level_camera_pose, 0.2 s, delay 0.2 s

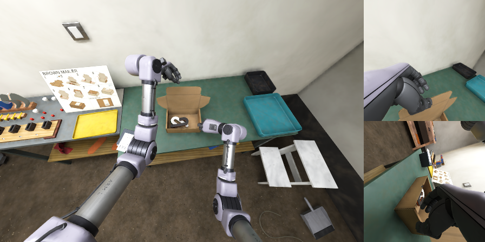R 148 695 335, -6 79 62, -100 -8 0, 30, tips 15 25 124, 22 69 125, 5 69 125, -11 40 66, -27 38 60. L -20 446 478, 63 77 -8, -6 -6 -100, 18, tips 15 -30 124, 22 -63 126, 5 -63 125, -11 -40 66, -27 -38 60. Base. Head 8 62. Camera 803, 0 88 47, 100 0 0
R537674334494579562400492500030t500500500i500500500m500500500r500500500l500500500 L495612369563577492494494400018t500500500i500500500m500500500r500500500l500500500 B500500500 E500500

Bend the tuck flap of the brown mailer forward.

R537674334493578562400492500030r500500499l500500499 L495612369563578492494494400017i500500499l500500499 B519469549
